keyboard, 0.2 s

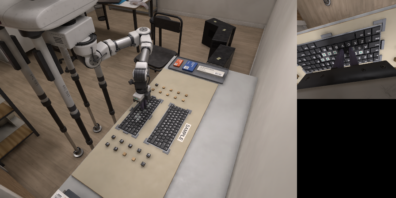R -69 777 718, 0 100 -1, 52 1 86, 16. Base. Camera 807, -4 71 70, 100 5 0

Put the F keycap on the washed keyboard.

> f1 x2
